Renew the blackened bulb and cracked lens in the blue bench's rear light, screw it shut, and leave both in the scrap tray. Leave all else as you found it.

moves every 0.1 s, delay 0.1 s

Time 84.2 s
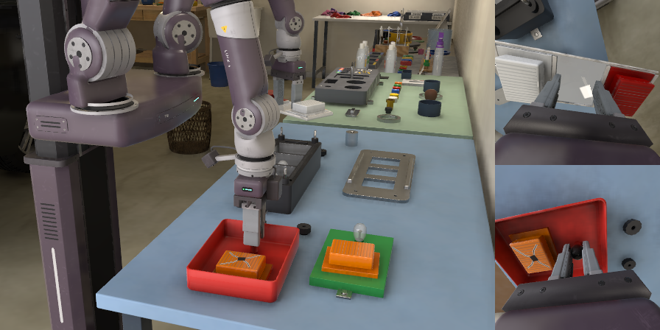C520 R504616475500600501528499596022e481494488 L530593638500600500439500579061e496476624

R499500500499500500516
hold
hold
hold
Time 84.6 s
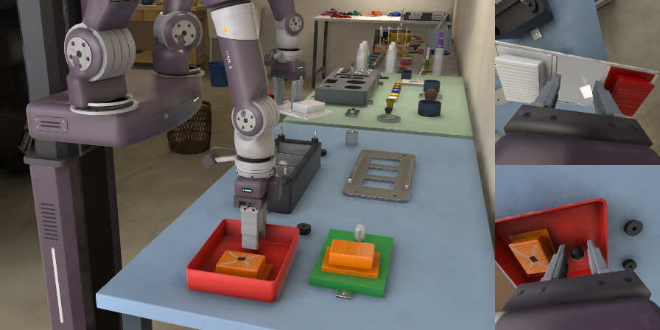C520 R504617475500600500528500596038e481495489 L530593638500600500439500579061e496476624

R499498500
R499492500
R499485500
R500477500
R504472500
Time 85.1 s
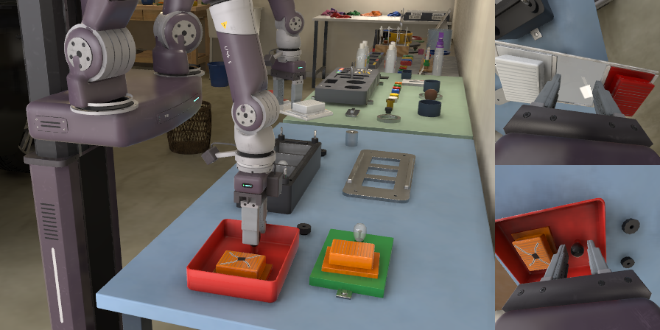C520 R504615475500600500528500596038e480492489 L530593638500600500439500579061e496476624

R516472502501501500500
R531476504 L499498500
R544483505
R552489506500501500500
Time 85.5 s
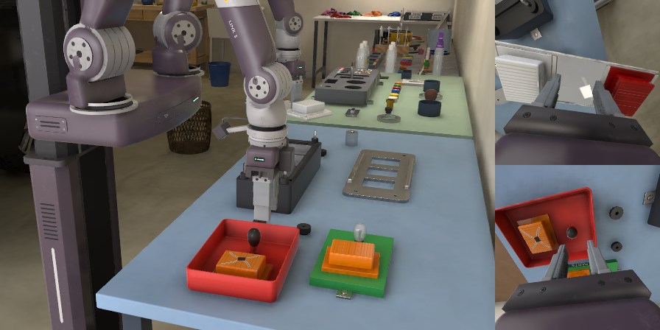C520 R512602476500600500529500596038e478486493 L530593638500600500439500579061e496476624

R555494506500502500500
R555498506
R554502506501501499500
R551506506501502499500
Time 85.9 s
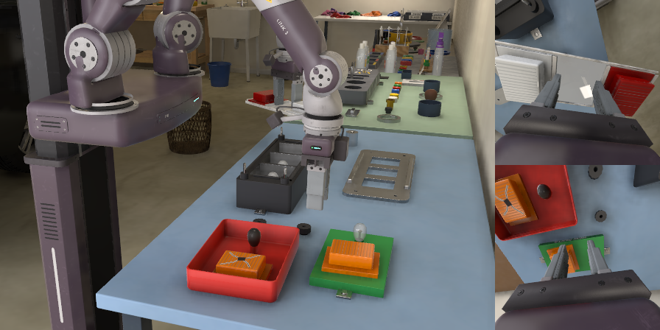C520 R535599478499600500531501595038e489493496 L530593638500600500439500579061e496476624

R538512504
R524516503
R511513501
R503508500
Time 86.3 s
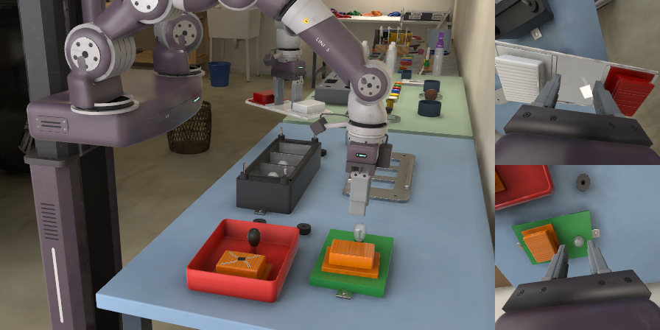C520 R553604480499600500532500595038e498506497 L530593638500600500439500579061e496476624

hold
hold
hold
hold
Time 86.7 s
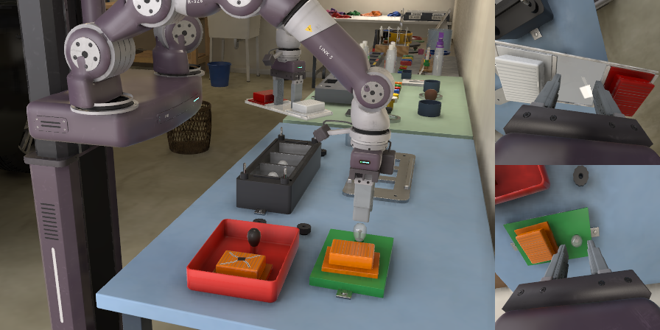C520 R554606480500600500532500595038e499508497 L530593638500600500439500579061e496476624

hold
R498499499
hold
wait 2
R498507499
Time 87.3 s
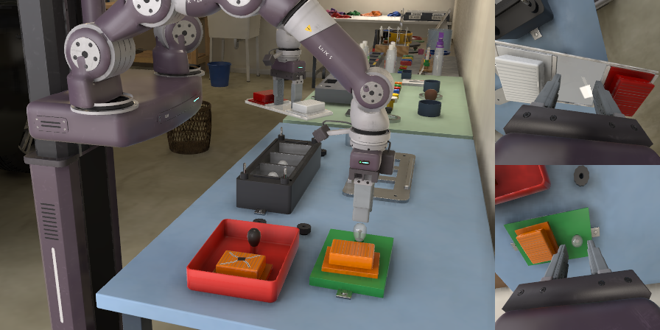C520 R553606480500600500532500595038e499508496 L530593638500600500439500579061e496476624

R497515499
R497519499
R498519500
R499514500
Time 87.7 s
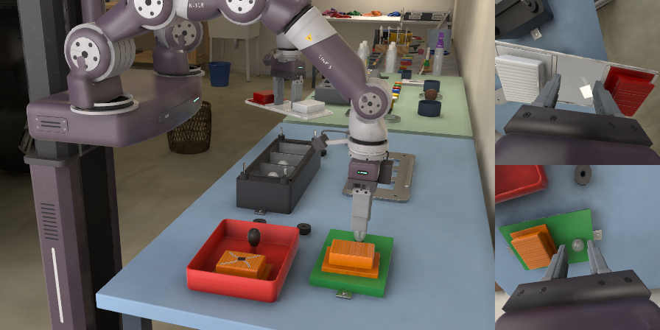C520 R553610480500600500532500595038e500511496 L530593638500600500439500579061e496476624

R499509500
hold
R498501500500500500462
hold
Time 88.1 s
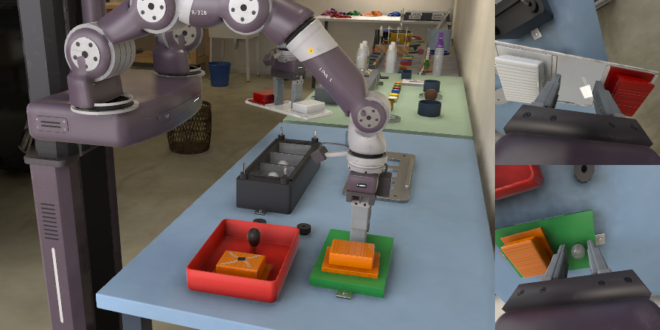C520 R553616480500600500532500595038e501515496 L530593638500600500439500579061e496476624

R499499499
hold
R499498500
R499491500
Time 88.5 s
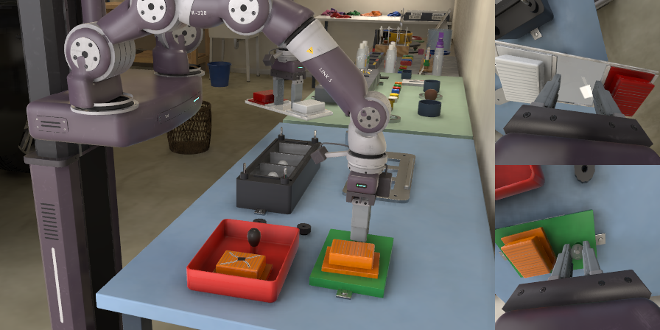C520 R553616480500600500532500595022e501515496 L530593638500600500439500579061e496476624

R499482501
R497472507
R495465516
R491465532500500500500
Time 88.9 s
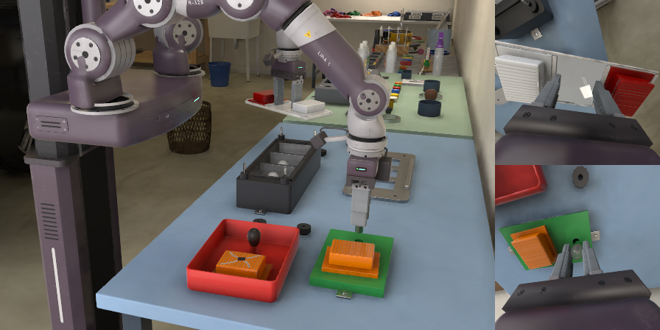C520 R552607482500600500532500595022e499509497 L530593638500600500439500579061e496476624

R487469546
R485476554
R485483557
R485488559
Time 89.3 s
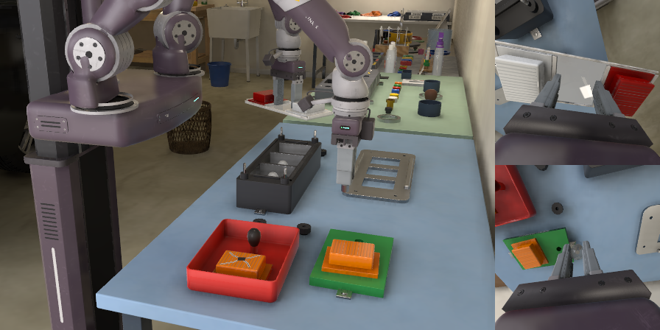C520 R548595503501600499532500595022e494495508 L530593639500600500439500579061e496476624

R484492559
R484494559
R484495560
R485496560500500501500
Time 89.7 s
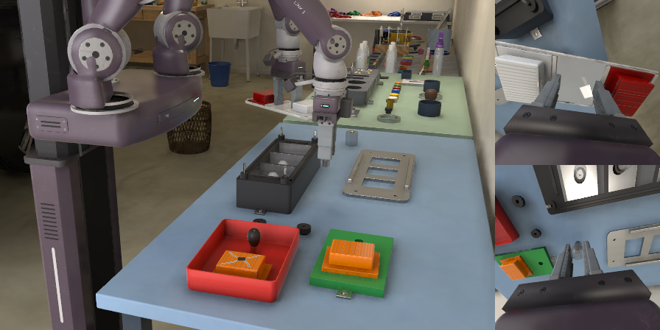C520 R542592529501600500532500595022e490489522 L530593639500600500439500579061e496476624

R485497560
R485498560
R484500560
R484502560
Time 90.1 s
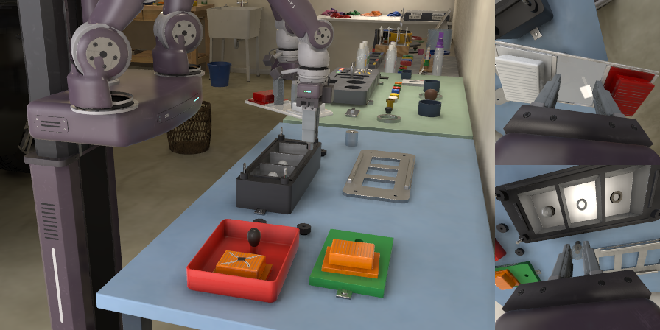C520 R537591555500600499532501595022e486489536 L530593639500600500439500579061e496476624

R485504558
R487509551
R489515541
R493521524
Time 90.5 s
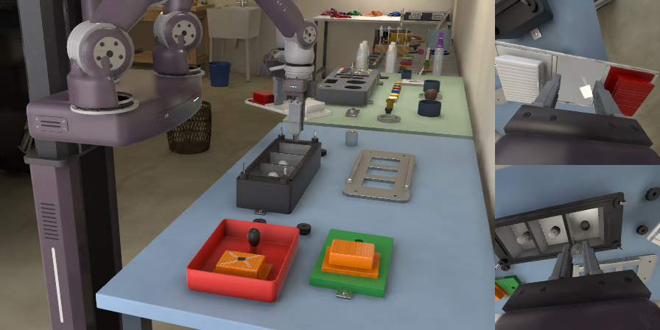C520 R532593576500600499532501595022e484493549 L530593639500600500439500579061e496476624

R497524509
R499524502
R499522500
R499516499
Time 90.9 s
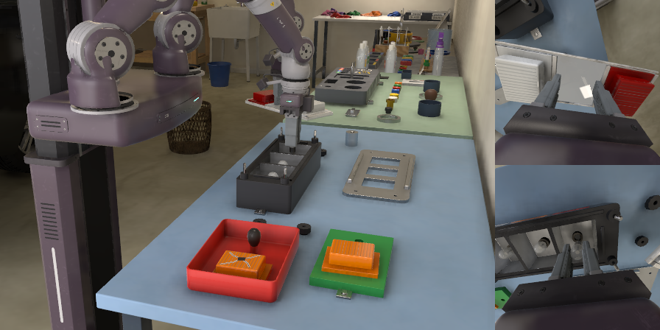C520 R531605583500600500532500595022e486500554 L530593638500600500439500579061e496476624

R499509500
R499503500
hold
hold
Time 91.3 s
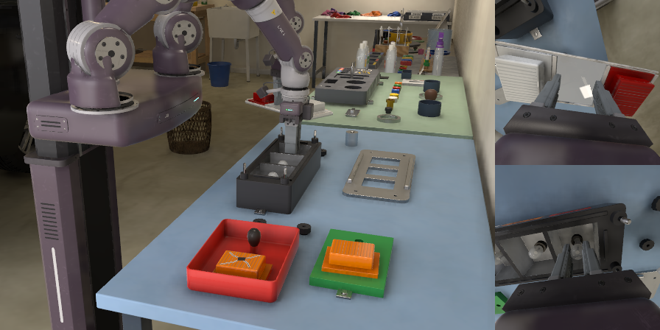C520 R531609583500600500532500595022e488504555 L530593639500600500439500579061e496476624

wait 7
R498499499
hold
hold
R499498499
hold
R499500499
R499503499
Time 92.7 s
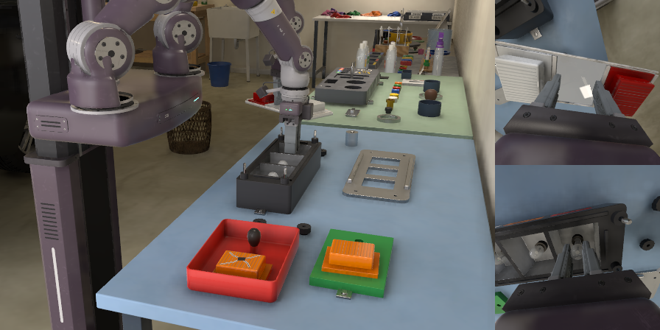C520 R530608583500600500532500595022e487503555 L530593639500600500439500579061e496476624

R498507499
R498508499
R499507499
R499506499
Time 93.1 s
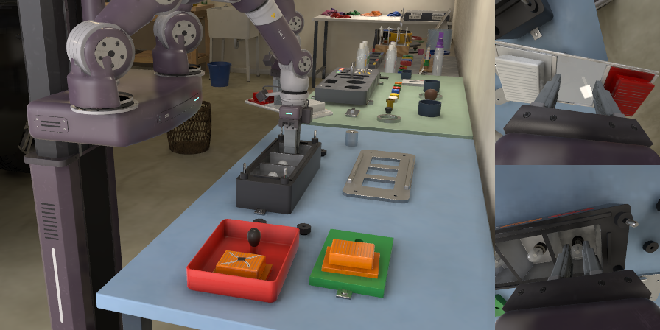C520 R530611583500600500532500595022e488505555 L530593639500600500439500579061e496476624

R499506499
R499506499
R499506499
R499508499
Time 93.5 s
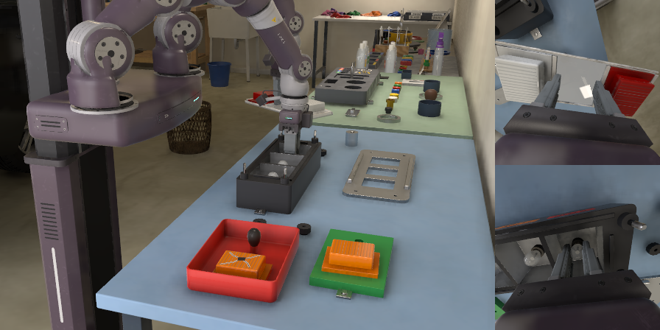C520 R530614583500600500532500595022e489507556 L530593639500600500439500579061e496476624

R499510499
R499511499
R499512499
hold
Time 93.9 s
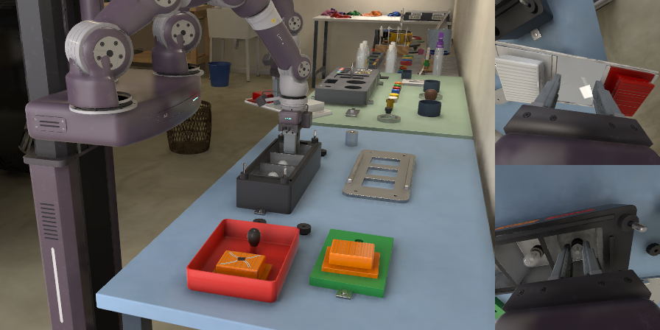C520 R530614583500600500532500595022e489508556 L530592639501600500439501579061e496476624

hold
hold
R499508498
R499503498
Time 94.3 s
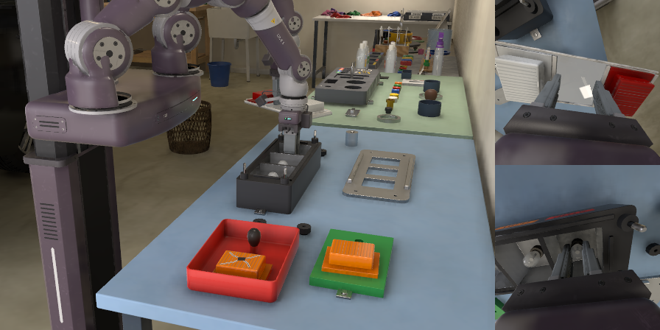C520 R530614583501600500532500595022e489508556 L530593639501600500439501579061e496476624

R499500498
R499497498
R499496498
hold
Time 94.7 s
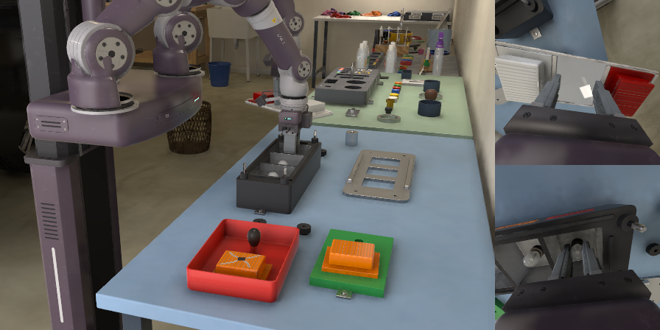C520 R530614583500600500532500595022e488507556 L530593639500600500439500579061e496476624

hold
R499497498
R499498498500500500516
hold
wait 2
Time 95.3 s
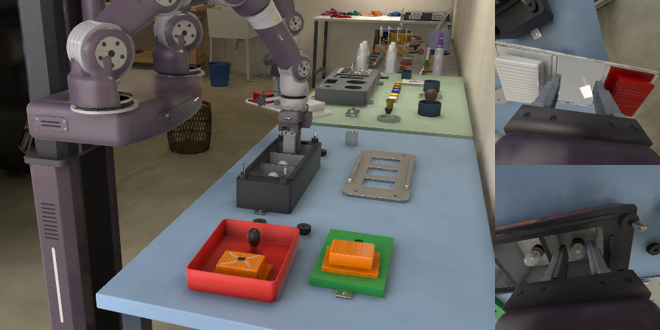C520 R530614583500600500532500595038e488507556 L530593638500600500439500579061e496476624

R499498500
R499492500
R499484500
R498475499
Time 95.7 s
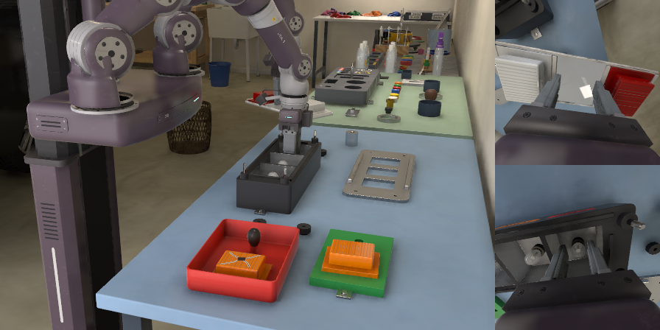C520 R530612583500600500532500595038e488506555 L530593639500600500439500579061e496476624

R499469497500500500534
R501470489
R502473477 L499498498
R504478461 L501494494500502500500
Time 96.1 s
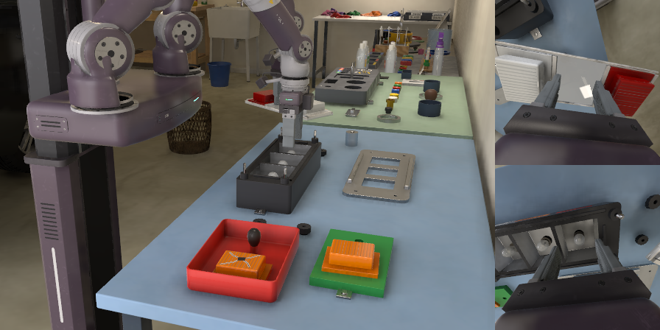C520 R531601581501600500532500595072e485498552 L530593639500600500439500579061e496476624

R506484448500499500500 L504490487500505500500
R507489442 L508489472500510500500
R507493441 L511491458500516500500
R507495440499499500500 L510494448500519500500
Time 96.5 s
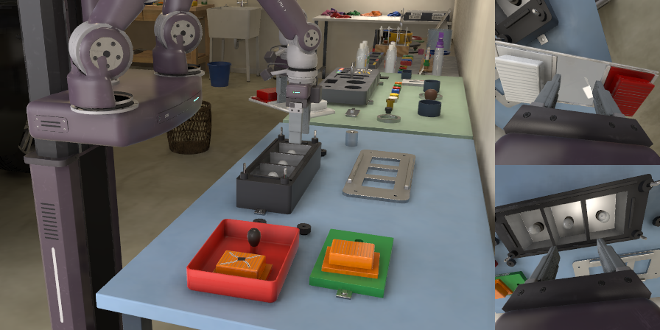C520 R533593561501600501531499595072e485489540 L532590632500600500445500584061e495475620

R507497440 L508496443500521500500
R507498441500499500500 L504497440500522500500
R508499441500499500500 L499498439499522500500
R508500440499499500500 L493499440499522500500
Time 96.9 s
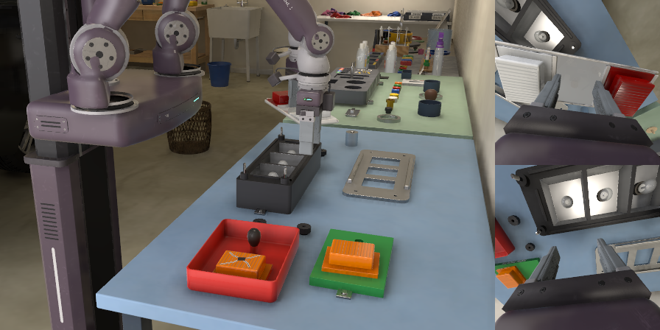C520 R536592535500600501530499595072e486486526 L536588608500600501473499596061e496474607

R508501441499499500500 L488500441499522500500
R508501441499499500500 L483502441498522500500
R507502441499499499500 L480504443498522500500
R508503441499499499500 L477507450499520500500
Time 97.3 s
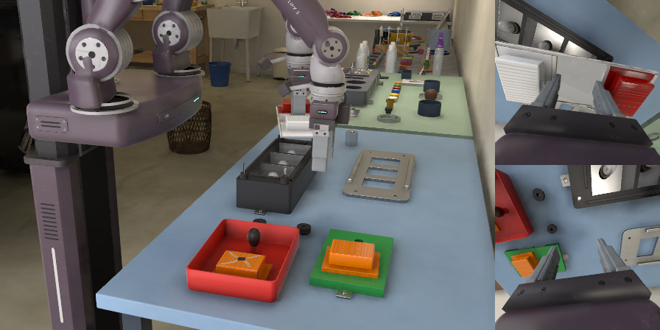C520 R539592512500600501529499596072e488488513 L533589586500600501502499600061e494474595

R508504440 L477509458499517500500
R508507441499499500500 L483513472499512500500
R509509442499498499500 L491516486499506500500
R509513444 L496518496499502501500
